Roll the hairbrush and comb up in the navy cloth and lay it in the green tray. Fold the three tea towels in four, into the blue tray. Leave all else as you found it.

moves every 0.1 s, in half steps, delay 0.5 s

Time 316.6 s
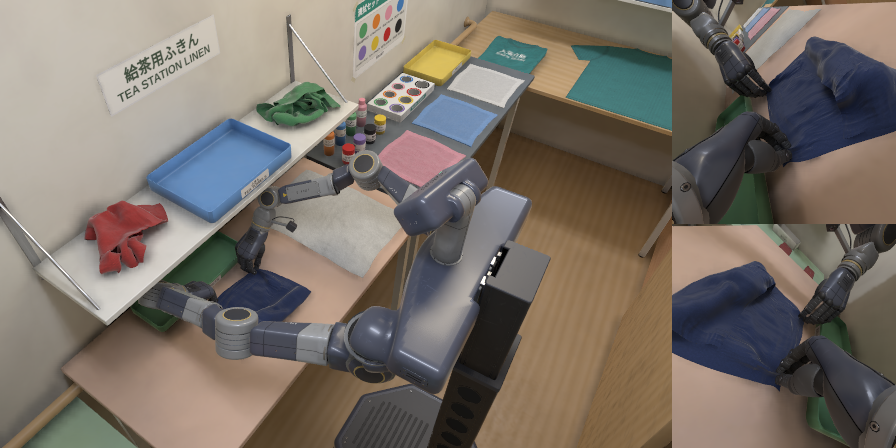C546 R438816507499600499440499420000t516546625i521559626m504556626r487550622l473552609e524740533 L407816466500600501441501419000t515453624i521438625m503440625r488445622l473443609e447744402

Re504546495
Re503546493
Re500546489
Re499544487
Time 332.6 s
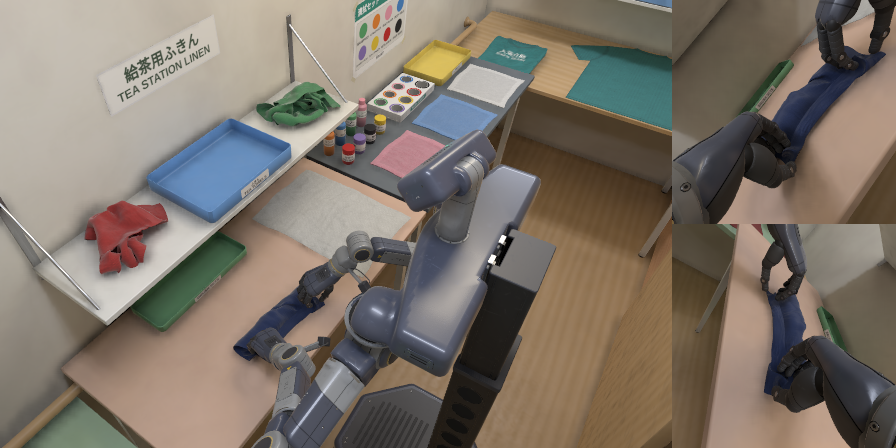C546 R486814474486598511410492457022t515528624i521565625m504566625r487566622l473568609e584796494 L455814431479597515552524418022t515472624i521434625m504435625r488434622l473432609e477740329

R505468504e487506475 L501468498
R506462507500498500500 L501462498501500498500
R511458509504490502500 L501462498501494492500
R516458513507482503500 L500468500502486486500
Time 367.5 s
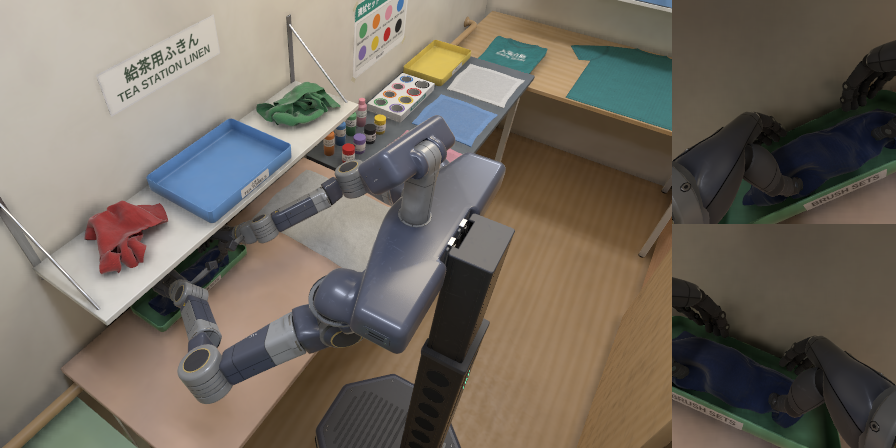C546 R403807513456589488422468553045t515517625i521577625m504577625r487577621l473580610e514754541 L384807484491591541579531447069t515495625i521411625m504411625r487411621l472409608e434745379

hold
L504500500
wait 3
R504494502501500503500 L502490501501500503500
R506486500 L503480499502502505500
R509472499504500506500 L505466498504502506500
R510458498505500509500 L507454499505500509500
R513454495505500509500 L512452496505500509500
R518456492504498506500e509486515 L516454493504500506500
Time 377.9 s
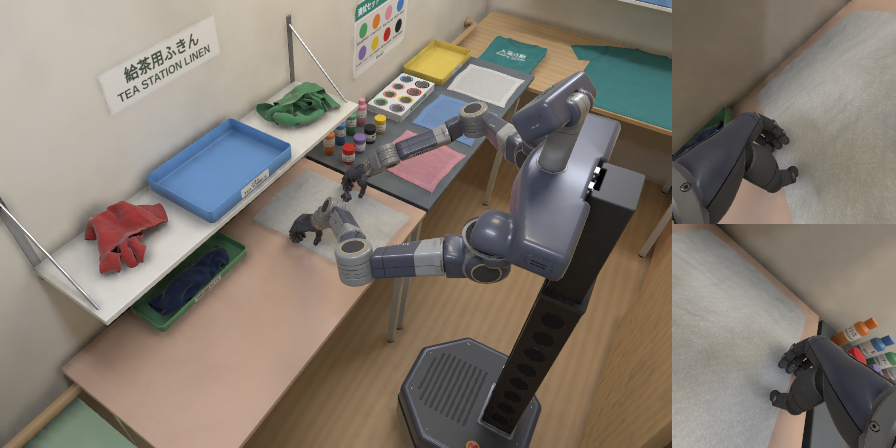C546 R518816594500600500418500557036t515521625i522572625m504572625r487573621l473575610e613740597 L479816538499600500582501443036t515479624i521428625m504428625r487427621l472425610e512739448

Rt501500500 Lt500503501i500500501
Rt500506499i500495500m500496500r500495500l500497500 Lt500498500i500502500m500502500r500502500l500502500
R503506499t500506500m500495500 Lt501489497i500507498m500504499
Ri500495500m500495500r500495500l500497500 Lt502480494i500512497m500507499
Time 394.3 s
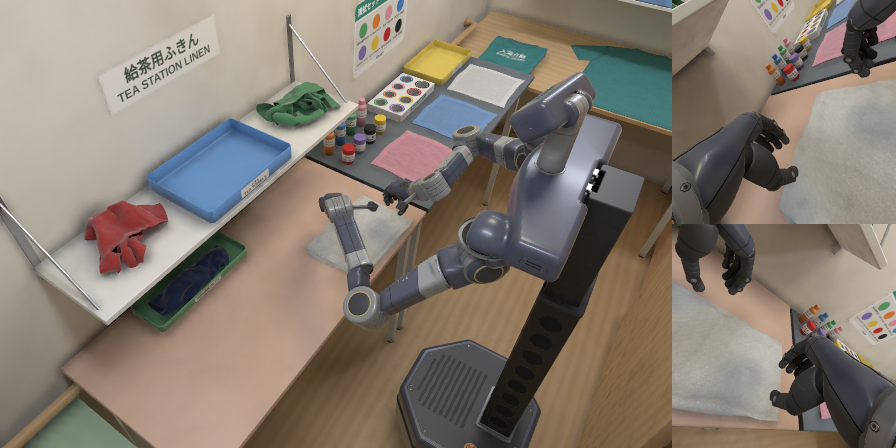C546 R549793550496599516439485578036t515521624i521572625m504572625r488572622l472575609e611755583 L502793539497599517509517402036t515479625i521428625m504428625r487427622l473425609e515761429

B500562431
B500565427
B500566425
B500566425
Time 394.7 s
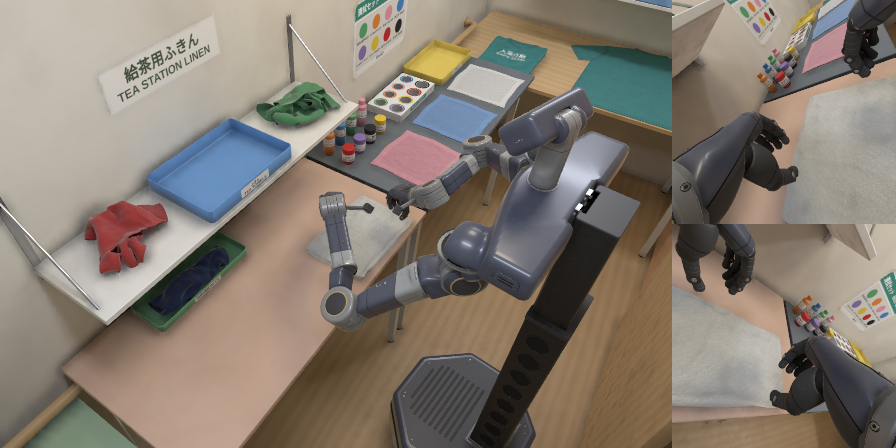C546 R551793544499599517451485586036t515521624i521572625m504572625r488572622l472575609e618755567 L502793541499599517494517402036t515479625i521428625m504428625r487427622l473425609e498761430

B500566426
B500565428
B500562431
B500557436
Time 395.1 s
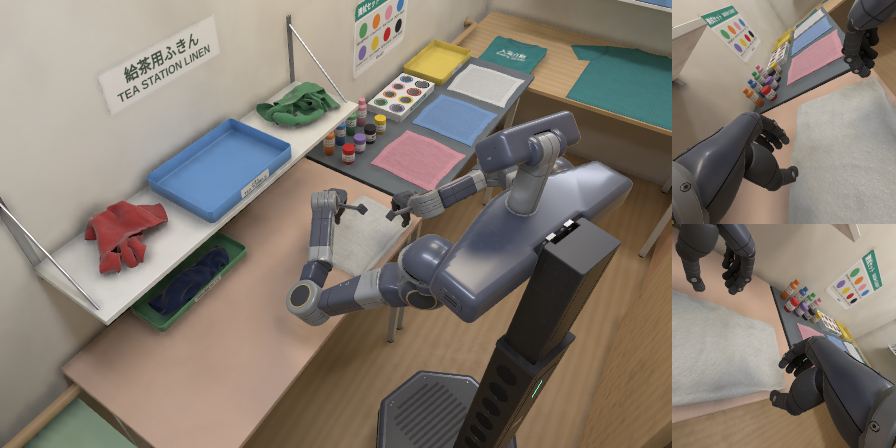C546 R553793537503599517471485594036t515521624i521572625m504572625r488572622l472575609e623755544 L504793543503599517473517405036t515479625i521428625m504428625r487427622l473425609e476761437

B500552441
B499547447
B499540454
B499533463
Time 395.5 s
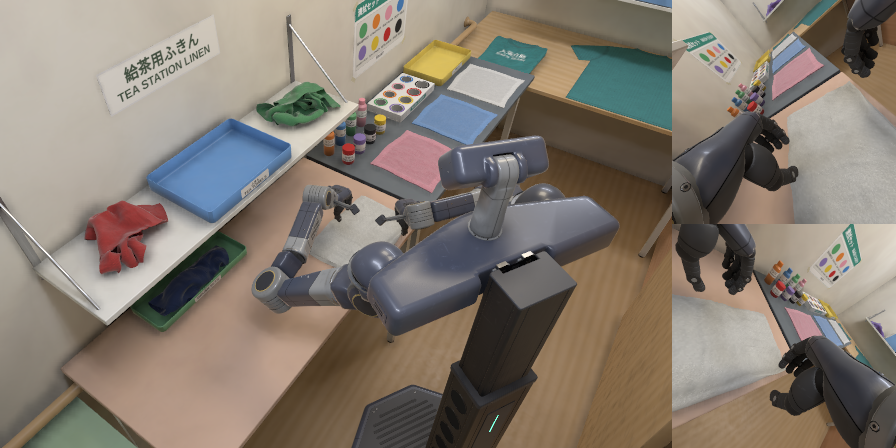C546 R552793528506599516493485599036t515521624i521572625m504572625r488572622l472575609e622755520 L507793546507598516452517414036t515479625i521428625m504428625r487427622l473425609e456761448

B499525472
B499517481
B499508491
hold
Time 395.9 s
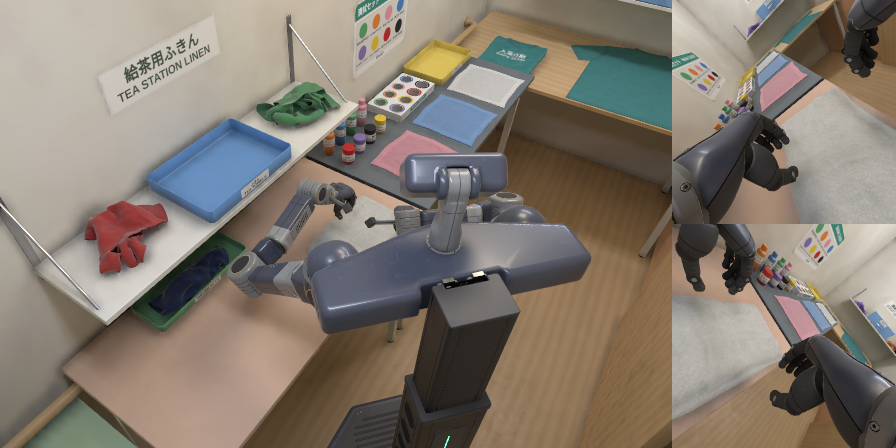C546 R551793522509599514510485598036t515521624i521572625m504572625r488572622l472575609e619755503 L509793548510598514438517424036t515479625i521428625m504428625r487427622l473425609e443761460

hold
hold
hold
hold
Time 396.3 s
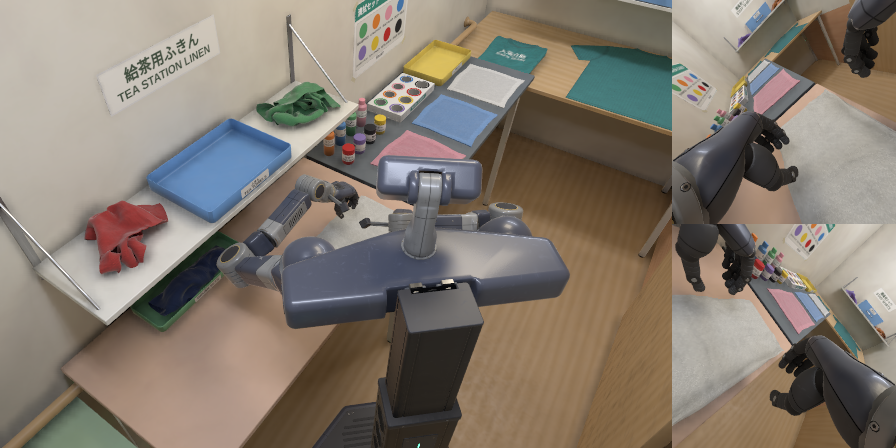C546 R550793520510599514518485597036t515521624i521572625m504572625r488572622l472575609e617755497 L510793548511598514432517429036t515479625i521428625m504428625r487427622l473425609e438761464

R495508502499500502500t500495500i500505500m500505500r500505500l500505500 L497510501497502501500t500505500i500495500m500495500r500495500l500496500
R494518510496498505500 L500522506497504503500l500495500
R490530520492496508500r500504500 L498534514493504506500
R484538524492496510500 L494542519491506507500
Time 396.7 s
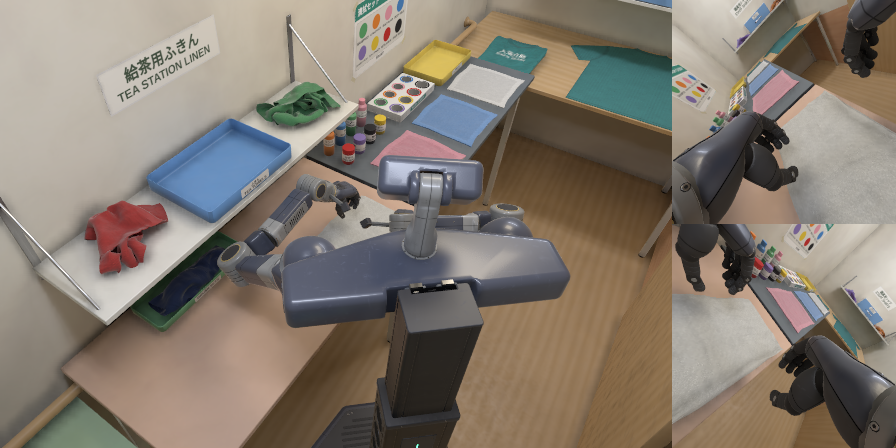C546 R550793520510599514518485597036t515521624i521572625m504572625r488572622l472575609e617755497 L511793548510599514432517429036t515479625i521428625m504428625r487427622l473425609e438761464

R480540527492496510500 L490544520490508509500
R479538526490496509500e500508496 L487540521490506509500
R476536527491498505500e488506502 L483534525493504506500
R473534528494498504500e478504506 L480530527496504505500
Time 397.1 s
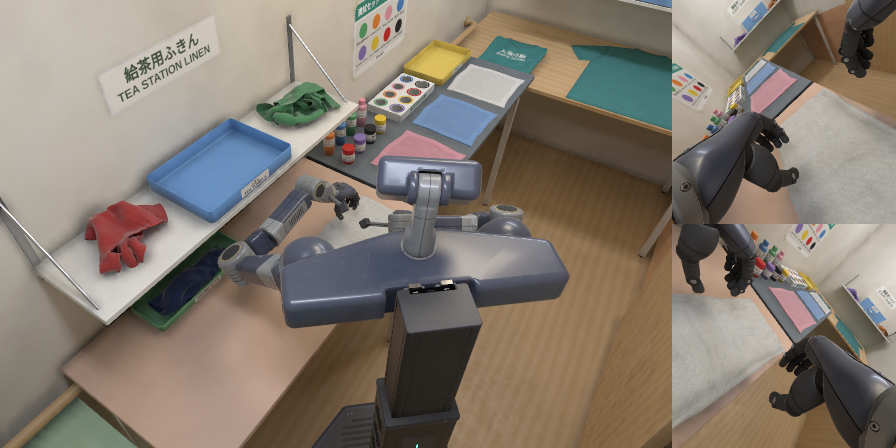C546 R549795521508599511517487598044t515517624i521577625m504576625r488577622l472579609e618757495 L510796549509599511430515430044t515483625i521423625m504423625r487423622l473421609e440761466

R480534522495500502500 L483528519496502505500
R488532513496500500500 L489528511496502505500
R496526505497500501500 L497522503
R500518500 L501516498
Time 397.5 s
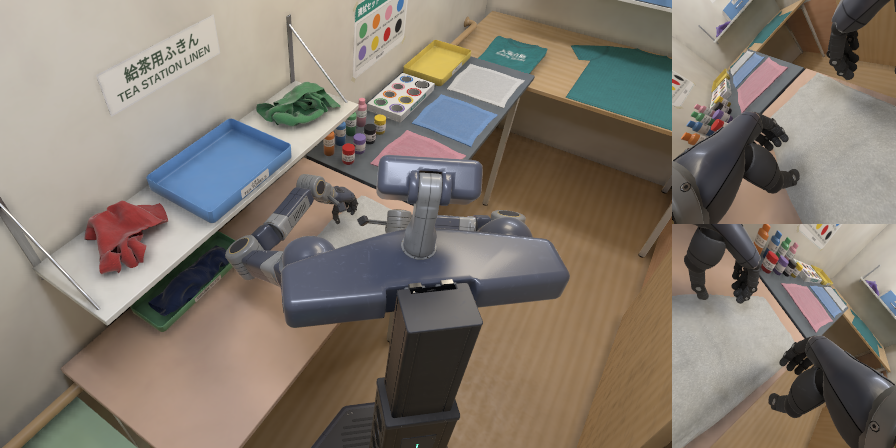C546 R544805527501600504515496599046t515516624i521577625m504577625r488577622l472580609e617759494 L507806554504600503426505432045t515483625i521423625m504423625r487422622l473420609e445760471

hold
R501502498
R501500498
L501500498
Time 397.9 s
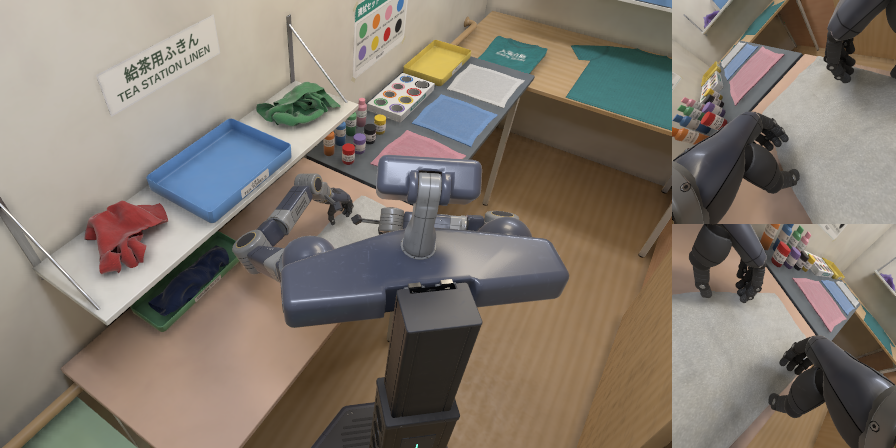C546 R540813532500600500515500599046t515516624i521577625m504577625r488577622l472580609e614761494 L504813558500600499425500434045t515483625i521423625m504423625r487422622l473420609e448760474

hold
R501502498
R501504498 L501502498
R501504498
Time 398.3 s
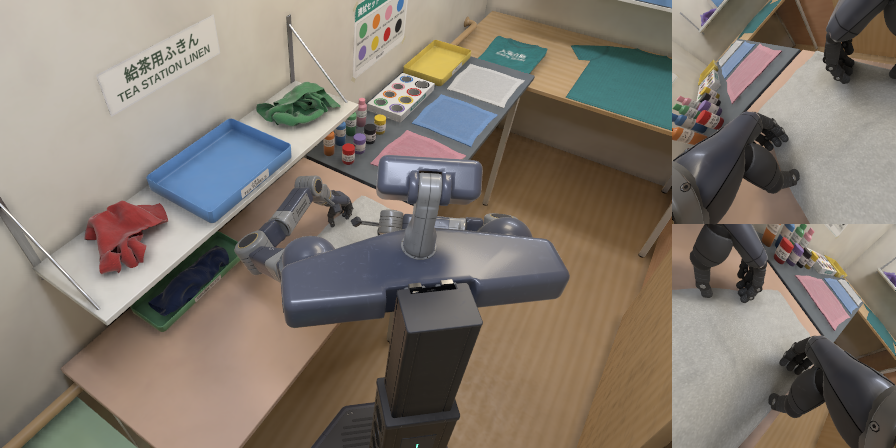C546 R540814532500600500515500599046t515517624i521577625m504577625r488577622l472580609e614762494 L504814558500600500425500434045t515483625i521423625m504423625r487422622l473420609e448760474

R501504498 L502502496
R501506498
R501506498 L499502497
R501506498
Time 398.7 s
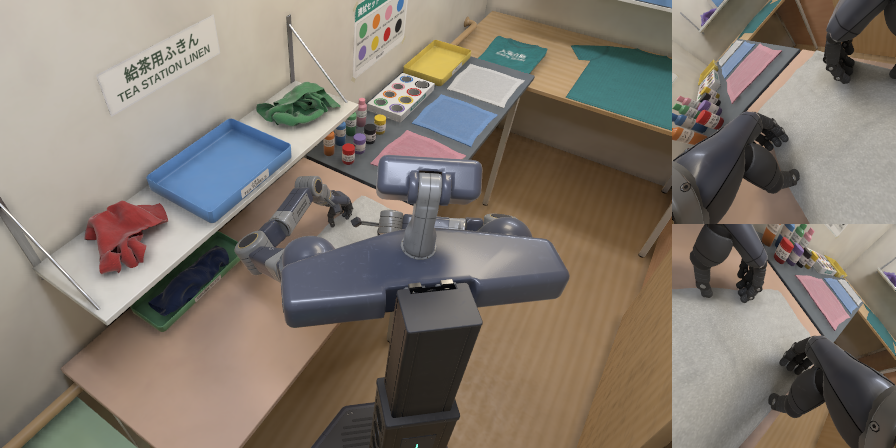C546 R540815532500600500515500599046t515516624i521577625m504577625r488577622l472580609e614762494 L504814558500600500425500434045t515483625i521423625m504423625r487422622l473420609e448760474

L501504498
L501506498
L501506498
Rm500501501
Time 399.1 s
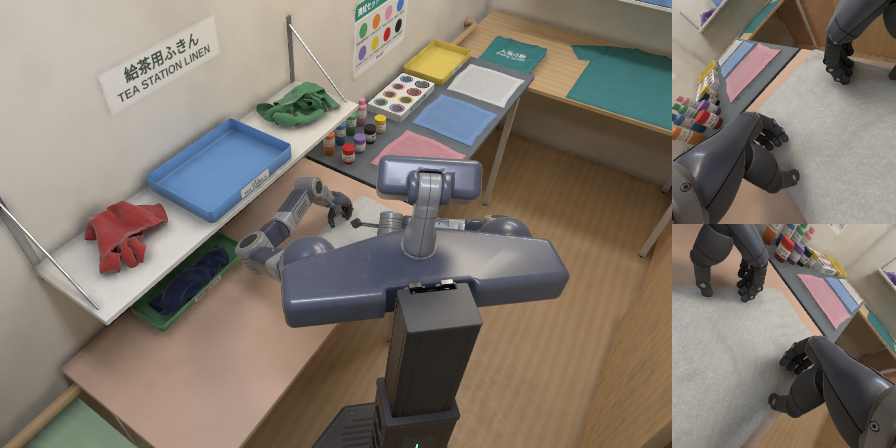C546 R540816532500600500515500599046t515516624i521577625m504577625r488577622l472580609e614763494 L504815558500600500425500434045t515483625i521423625m504423625r487422622l473420609e449761473

Ri501500501 L501506498m500499501
hold
hold
Rt500505500i500494500m500495500r500495500l500494500 Lt500494499i500504500m500504500r500505500l500506500
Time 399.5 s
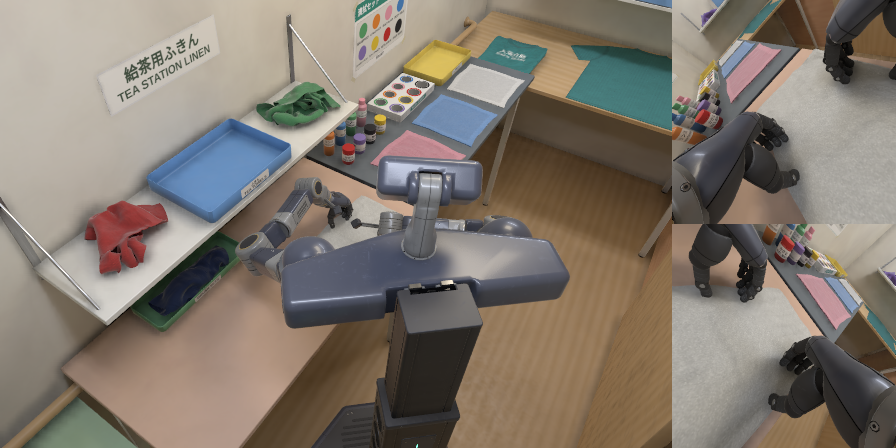C546 R540816532500600500515500599046t515516624i521577625m504577625r488577622l472580609e614763493 L504815558501600500425501434045t515484625i521423625m504423625r487422622l473420609e449761473

Lt500494500m500505500
Rt500505500i500493500m500495500r500495500l500494500 Li500505500r500505500l500506500
Rt500505500i500493500m500495500r500495500l500495500 Lt500496500i500504500m500504500r500505500l500505500
Ri500493500m500495500r500495500l500495500 Lt500496500i500504500m500504500r500505500l500505500
Rt500505500i500492499m500495500r500494500l500495500 Lt500495500i500504500m500504500r500505500l500505500
Rt500505500i500491499m500495500r500494500l500495500 Lt500496500i500504500m500504500r500505500l500505500
Rt500505500m500495500r500494500l500495500 Lt500495500i500505500m500504500r500505500l500505500
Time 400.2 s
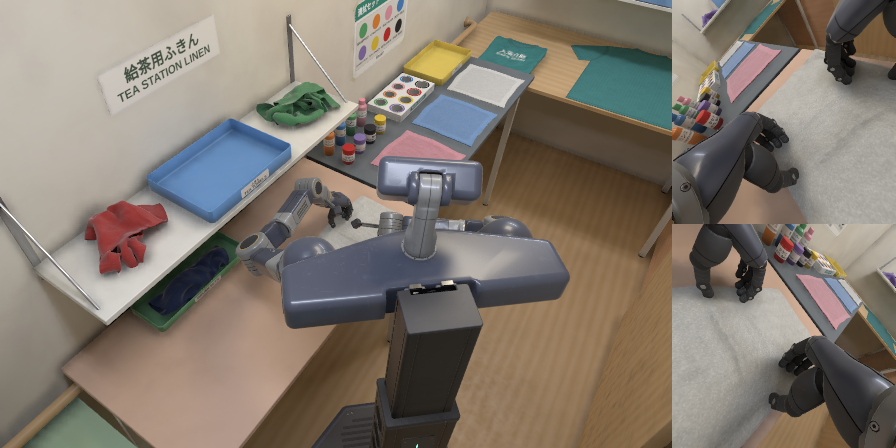C546 R540816532500600500515500599038t515519624i521572626m504572625r488573622l472574609e614763493 L505815558501600500425501434037t515479624i521426625m504427625r487427622l472426609e449761473

Rt500506500i499493500m500495500r500494500l500495500 Lt500495500i500505500m500504500r500505500l500505500
R502506496t500506500i499494500m500495500r500494500l500495500 Lt500495500i500505500m500504500r500505500l500505500
Rt500507500i500493500m500495500r500494500l500495500 Lt500495500i500505500m500504500r500505500l500505500
R502506496t500507500i500491499m500494500r500494500l500495500 Lt500495500i500505500m500504500r500506500l500505500
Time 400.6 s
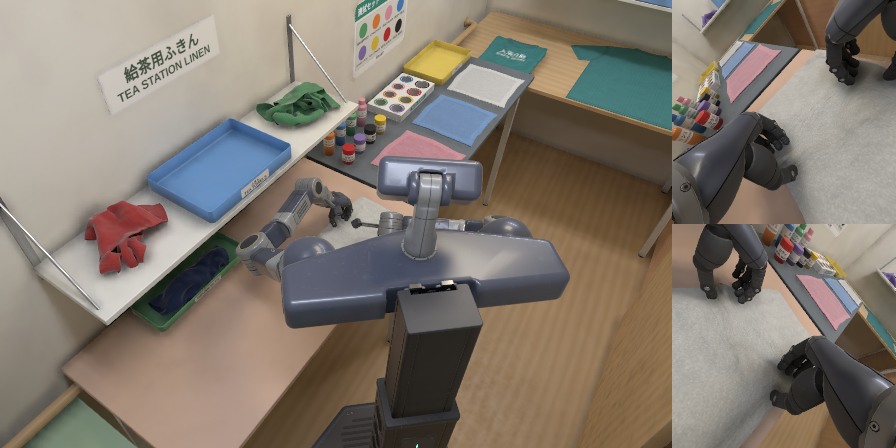C546 R540816532500600501515499599029t515523625i522567626m504567625r488567622l472568609e614763494 L505815558501600500425501434030t515475625i521429625m504431625r487433622l472432609e449761473

Rt500507500i500496499m500494500r500494500l500495500 Lt500495500i500506500m500504500r500506500l500505500
Rt500507499m500494499r500494499l501495500 Lt500495500i499506500m500505500r500506500l500505500
Rt500508499m500494499r500494499l501495500 L494504498t500494500i499506500m500505500r500506500l501505500
Rt500508499m500494500r500495500l500495500 Lt500494499i499507499m500505500r500506500l501505500
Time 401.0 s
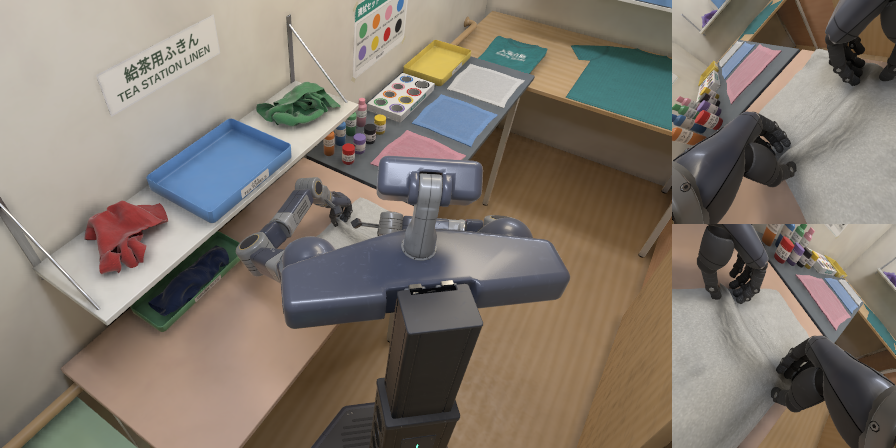C546 R540815532500600501515500599018t515528625i521561627m504561626r488559622l472562609e614763494 L505815558501600500425501434020t515470625i521434626m504436625r487439622l472438609e449761473

Rm500495500r500496500l500495500 L496506498t500494499i500508499m500505500r500506500l500505500
Rt500503499i499497499r500499500l500497500 Lt500494500m500505500l500504500
Rt501514495i499490497m500496497r500499500l500498500 Lm500506500
Rt502525490i499486495m501493496 Lt500499499i500502499m500507499
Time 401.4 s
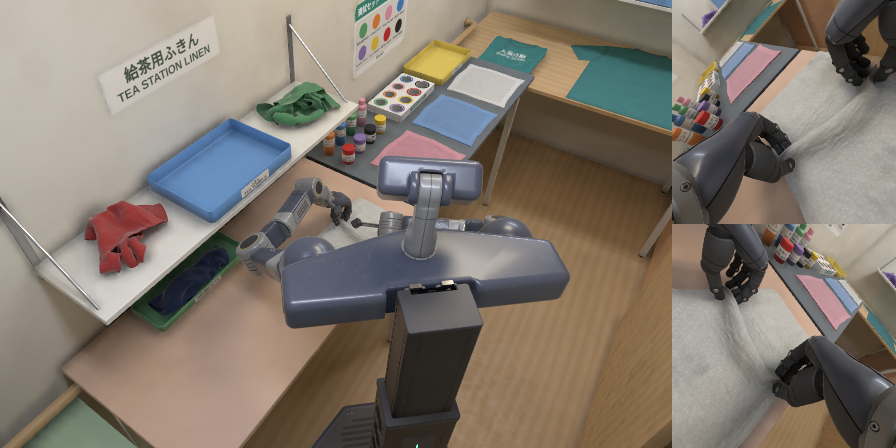C546 R540815532500600500515500599007t515534625i522559626m504554625r488552622l472555609e614763494 L505815558501600500425501434010t515465625i521439626m504441625r487447622l472445609e449761473

Rt504532486i499484493m501491495 Lt500490497i499507498m500504498r500499500
R502506496i499485494 Lt502479492i499512496m500506496
Lt503469486i498517493m500508495
Lt503467485i498519493
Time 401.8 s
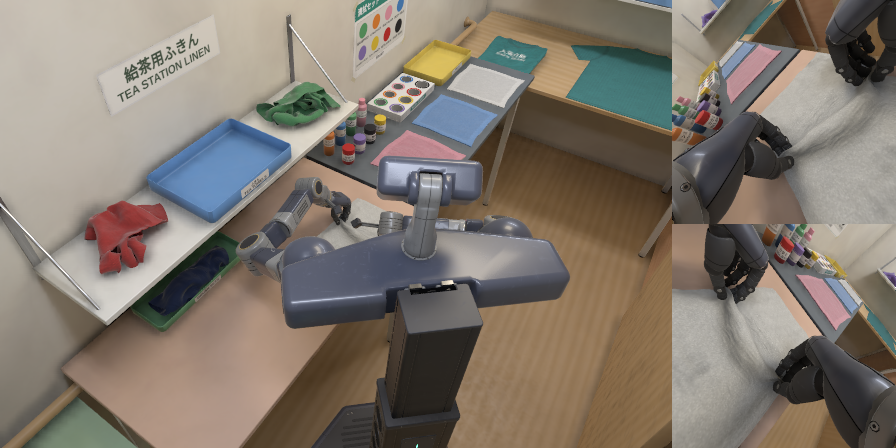C546 R540816532500600500515500599002t515536625i521556625m504551626r488548622l472550609e614763494 L505815558501600500425501434003t515462626i522443626m504445627r487453622l472451609e449761474

Li499519492
R502508496 L498506499m501508496
hold
L499506497i495518492
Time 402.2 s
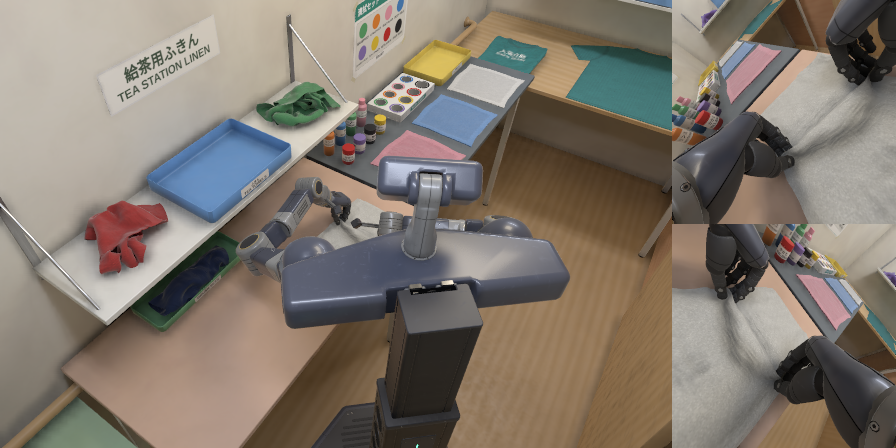C546 R540816532500600500515500599000t515538625i522554625m504552626r488547622l472549609e614763494 L505815558501600500425501434001t515461625i521444626m504447626r487453622l472451609e449761474

hold
hold
hold
hold
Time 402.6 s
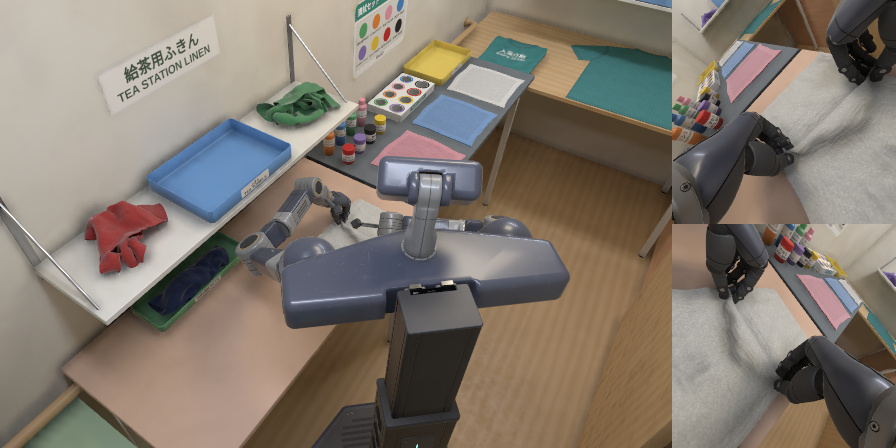C546 R540816532500600500515500599000t515538625i522554625m504552626r488547622l472549609e614763493 L504815558501600500425501434000t517459625i526445626m504445626r487452622l472451609e449761474

R504496495502500501500 L502496496503500503500
R507484494506500502500 L505484493505498504500
R510466491509500504500 L508468492507498503500
R512452487511498505500 L511454489512500503500
R515450485511498505500e522484500 L513450484510498502500
R515452485510498502500 L511452483507496499500
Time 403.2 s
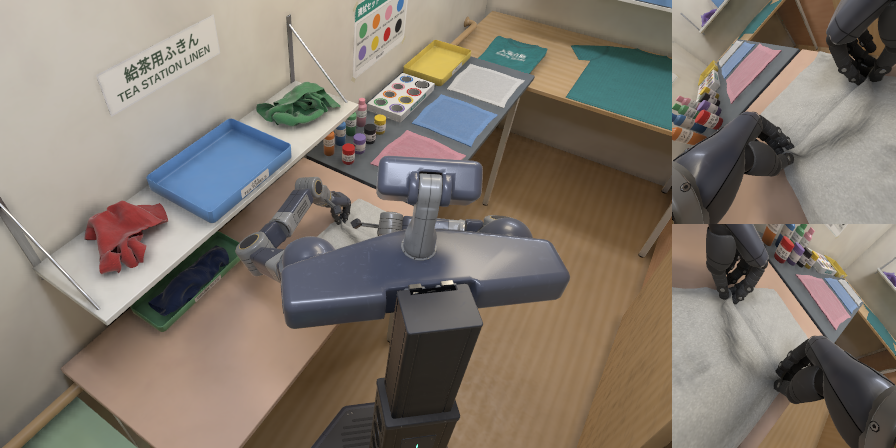C546 R540815532500600501515499599000t515539625i522554625m504552626r488547622l472549609e615763493 L505815558500600501425500434000t516458625i524444627m504445626r487452622l472451609e449761473

R516452483509498499500 L510454480508498497500
R514454482509500499500 L509454478508498497500e481490488
R515456480509500499500 L508454475508496497500
R515456478508498501500 L509456473506496496500
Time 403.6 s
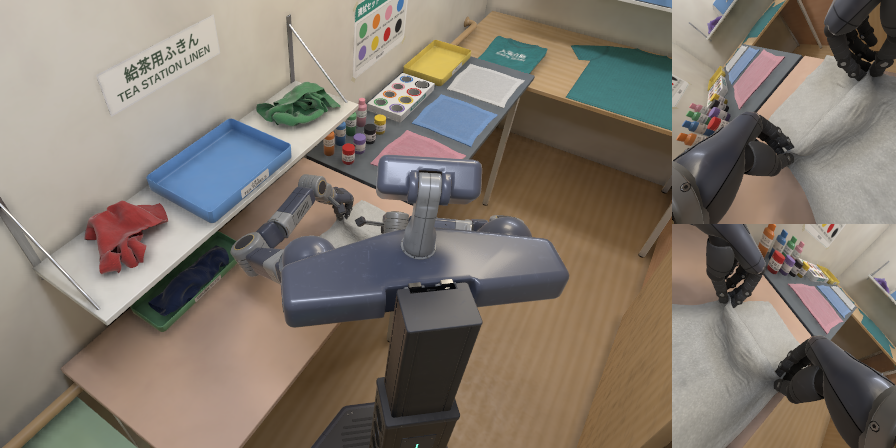C546 R543805530496599509514491599000t515539625i522554625m503552626r488547622l472549609e619761493 L507805556498600508426504433000t516458625i524445626m504445626r487452622l472451609e445760471

R514456477510498502500 L508458471506496496500
R512458481511498500500e508484506 L507458468508496497500
R509462484510494498500e510478508 L505462467509492495500
R506466485510490498500 L502464468510488491500
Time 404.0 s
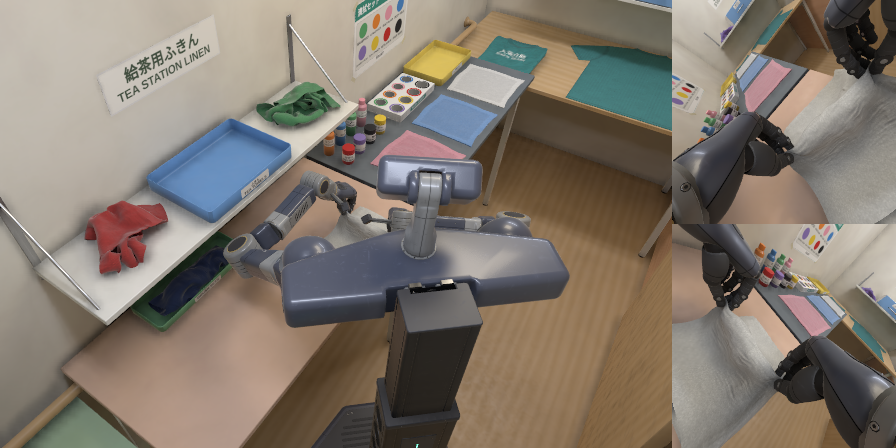C546 R546796527497599515513485598000t515539625i522554625m503552626r488547622l472549609e622758493 L509796552500599513428509432000t516458625i524445626m504445626r487452622l472451609e441758469

R503468486510486498500 L499468465508484490500
R503468486510484496500 L498470462508482490500
R503470488512484496500 L497470460508482490500e490520466
R503472488512486498500 L495472459509480489500e493522465
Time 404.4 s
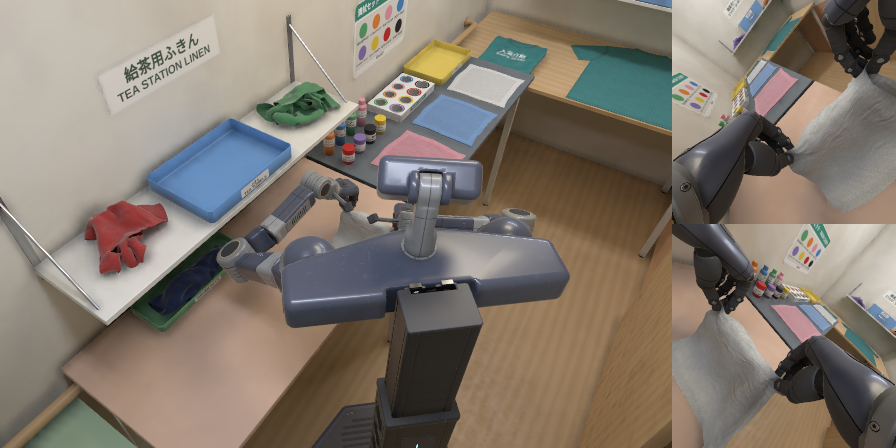C546 R548787523496597523511478597000t515539625i522554625m503552626r488547622l472549609e625755493 L510787546503598519431516429000t516458625i524445626m504445626r487452622l472451609e437759464

R503472488510486498500 L494474456509480489500
R502474490510486498500 L491476453508482490500
R501476492510484498500e519474495 L489476452508482490500
R502480490510486498500 L489480454508482490500
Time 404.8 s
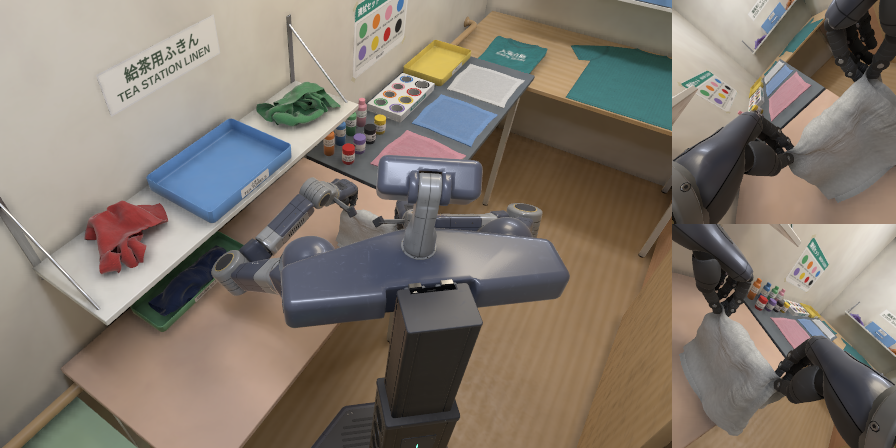C546 R549780521495595530499470595000t515539625i522554625m503552626r488547622l472549609e628751493 L510780538507596527442526422000t516458625i524445626m504445626r487452622l472451609e435764457

R501484492510488498500 L487482458508484492500
R499486493508488497500 L489486463507486494500
R498490495505492498500 L493492471504490495500
R500494496504494500500 L494494478504494495500
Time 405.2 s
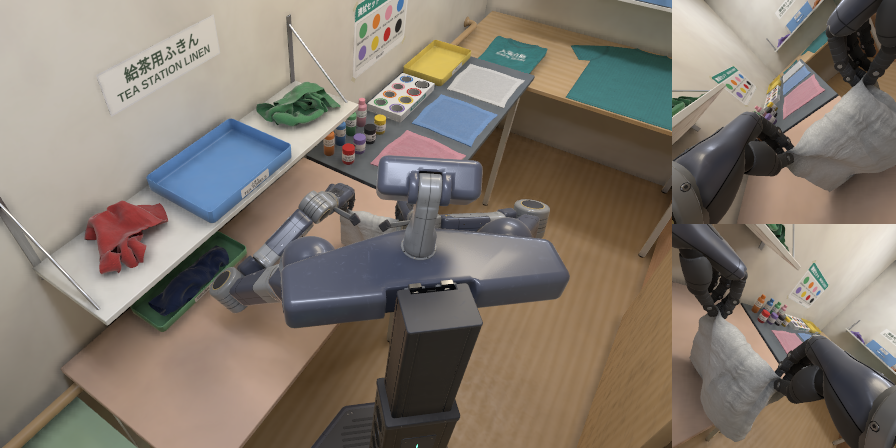C546 R549774519493593537488463592000t515539625i522554625m503552626r488547622l472549609e632746492 L508774529511593535457536417000t516458625i524445626m504445626r487452622l472451609e435771447

hold
L500498496500498500500
hold
hold
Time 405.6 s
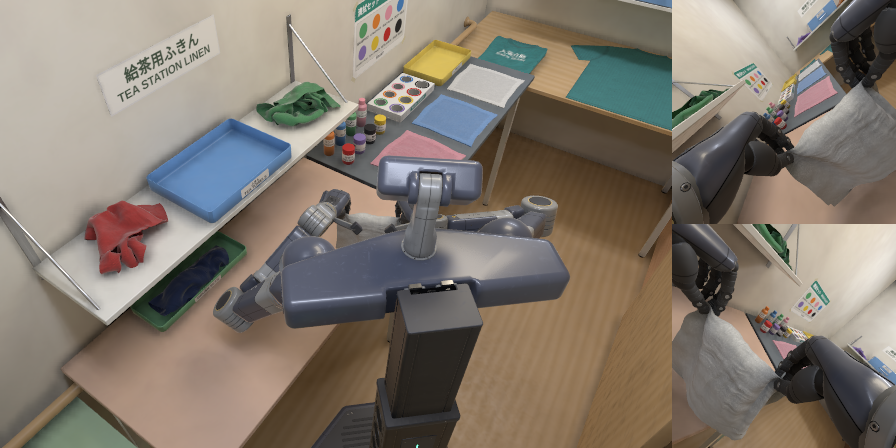C546 R549771518492591541480458588000t515539625i522554625m503552626r488547622l472549609e635744491 L505771521512591541468542415000t516458625i524445626m504445626r487452622l472451609e438777438

hold
hold
hold
hold
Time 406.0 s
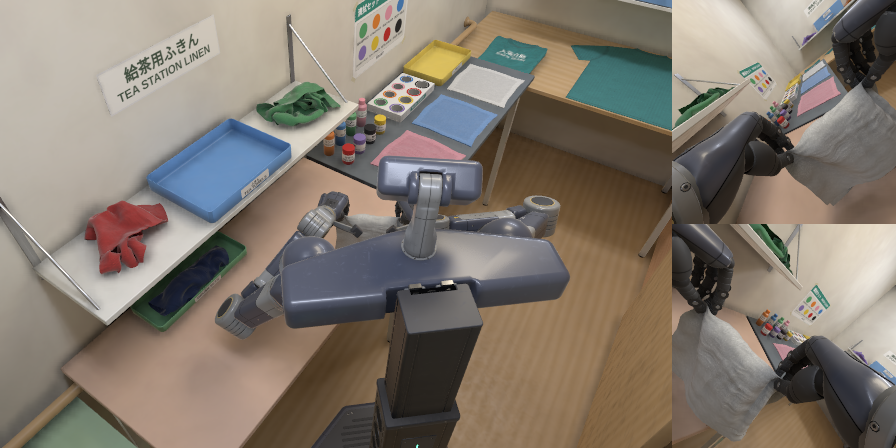C546 R549771518491590542478457588000t515539625i522554625m503552626r488547622l472549609e636743491 L505771520512590542470543415000t516458625i524445626m504445626r487452622l472451609e438778436

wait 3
B500499503
B501497511
B502495522
B503493532
B503490542
B504488551
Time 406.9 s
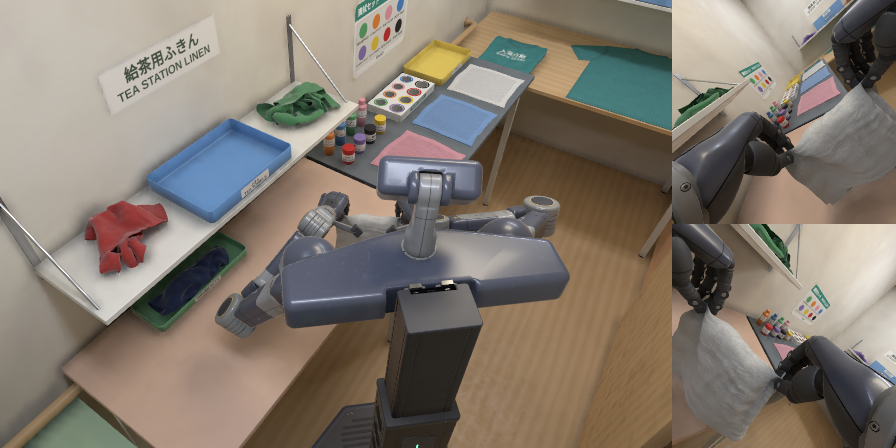C546 R549771518491590542478457588000t515539625i522554625m503552626r488547622l472549609e636743491 L505771520512590541470543415000t516458625i524445626m504445626r487452622l472451609e438778436

B505486559
B506485565
B506484571
B506484575
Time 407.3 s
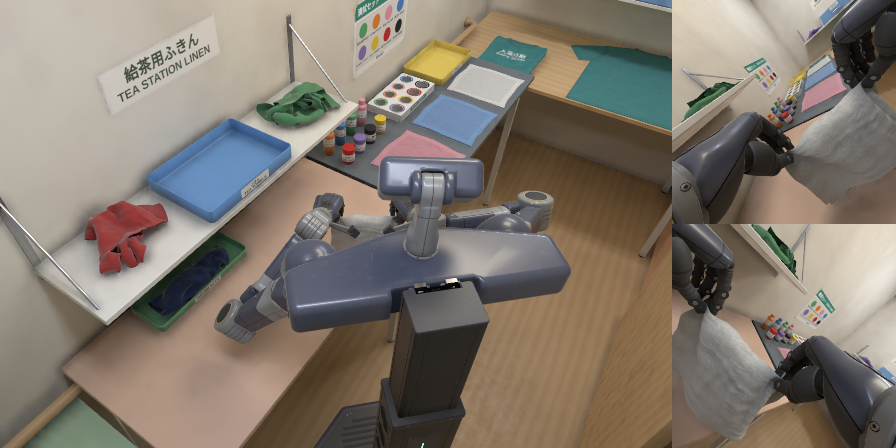C546 R543771520488590541472457586000t515539625i522554625m503552626r488547622l472549609e630743501 L499771518509590542477543413000t516458625i524445626m504445626r487452622l472451609e439778428

B507483577
B507483578
B507483577
B506483575
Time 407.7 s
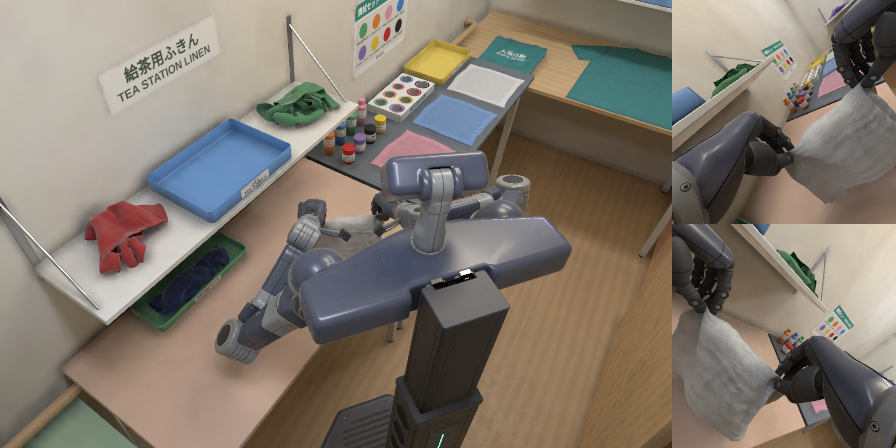C546 R528771521481590538456457579000t515539625i522554625m503552626r488547622l472549609e616743520 L485771512500590543494543410000t516458625i524445626m504445626r487452622l472451609e443778411

B506484571
B505485566
B505486559
B504488551
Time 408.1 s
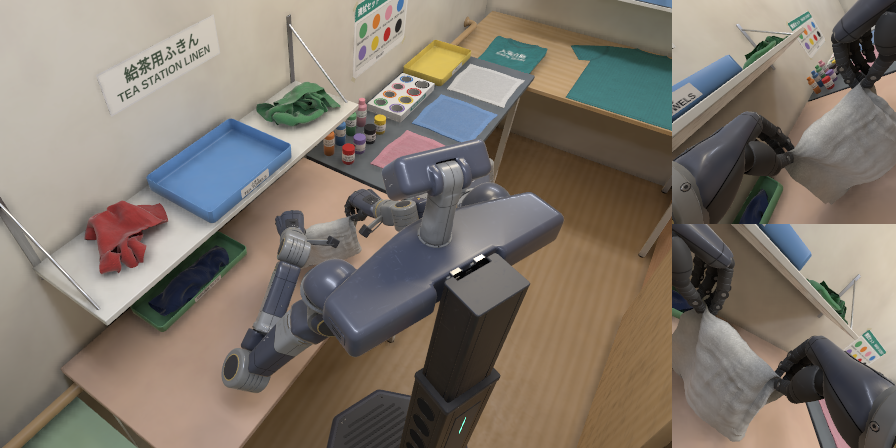C546 R505771518471590532437457564000t516539625i522554625m503552626r488547622l472549609e594743539 L467771498489590542518543412000t516458625i524445626m504445626r487452622l472451609e452778391

B504491542
B503493533
B502495523
B500497512
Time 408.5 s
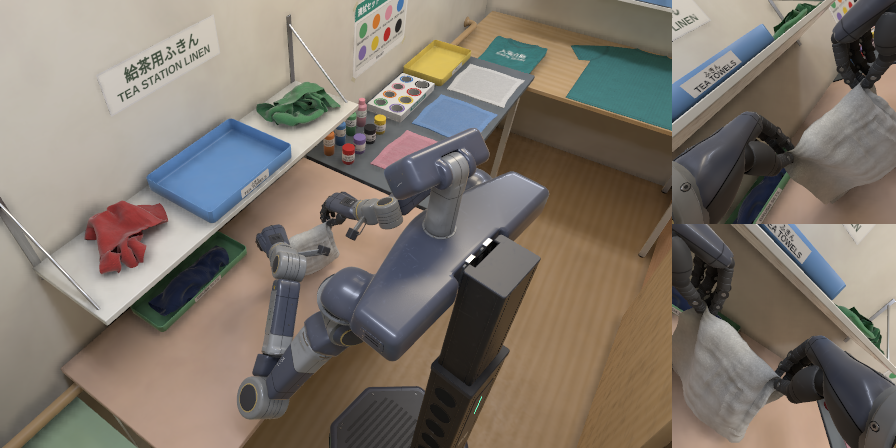C546 R490771512465590525425457550000t516539625i522554625m503552626r488547622l472549609e572743551 L456771484481590539536543417000t516458625i524444626m504445626r487452622l472451609e464778377

hold
hold
hold
hold
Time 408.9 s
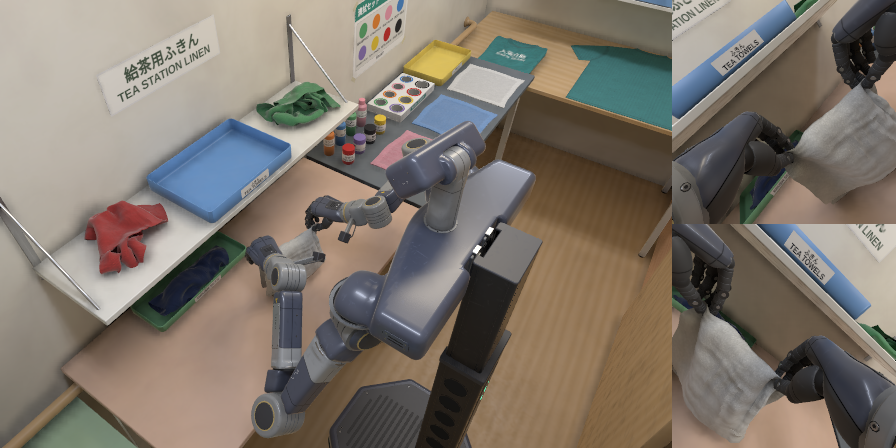C546 R482771508463590522420457542000t516539625i522554625m503552626r488547622l472549609e560743555 L452771477477590537544543421000t516458625i524444626m504445626r487452622l472451609e470778371

hold
hold
hold
hold
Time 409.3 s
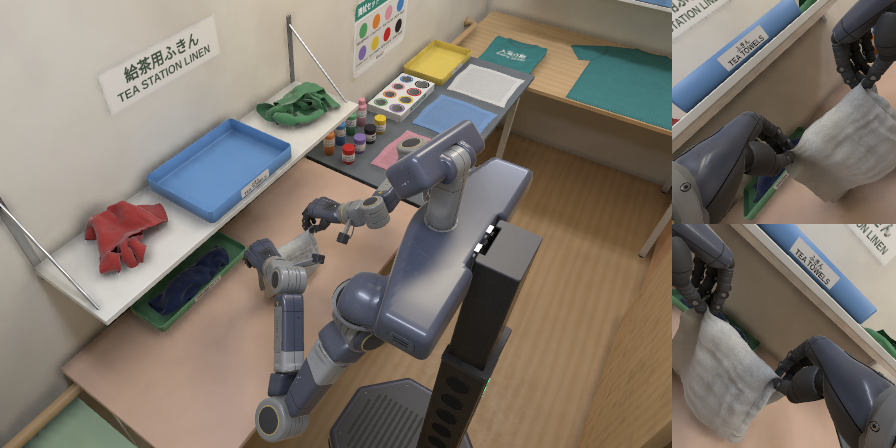C546 R482771508462590521420457541000t516539625i522554625m503552626r488547622l472549609e560743555 L452771476476590536545543422000t516458625i524444626m504445626r487452622l472451609e471778370

hold
hold
hold
hold
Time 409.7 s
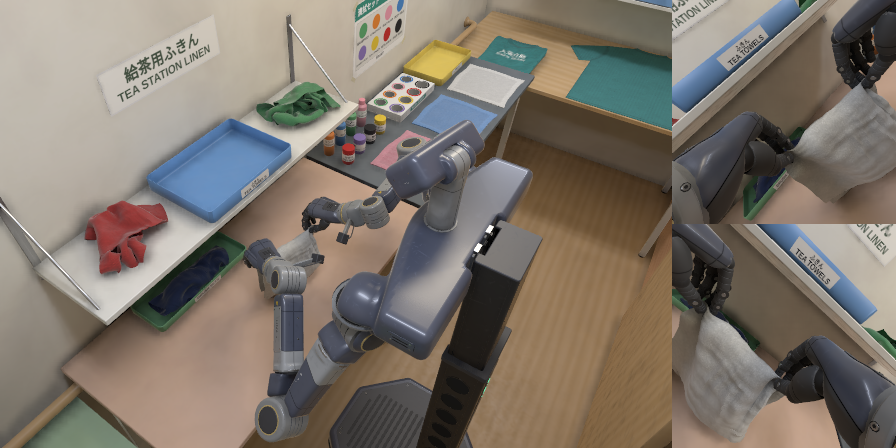C546 R482771508463590521420457541000t516539625i522554625m503552626r488547622l472549609e560743555 L451771476477590536545543422000t516458625i524444626m504445626r487452622l472451609e471778370

hold
R503494499 L503494499
R503486499e500488500 L503486499e499488502
R501476498e500476500 L501476498e503476499
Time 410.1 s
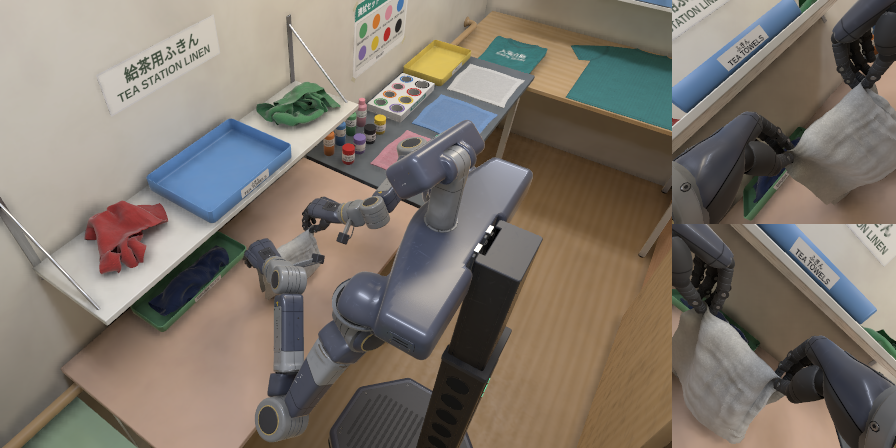C546 R482771508463590521420457541000t516539625i522554625m503552626r488547622l472549609e560743555 L452771476477590536545543422000t516458625i524444626m504445626r487452622l472451609e471778370

R501468498e500466500 L501468498e503466499
R503460499e500462500 L503460499e497460501
R503450499e500458500 L503450499e492454503
R503448499e500456500 L503448499e492454503
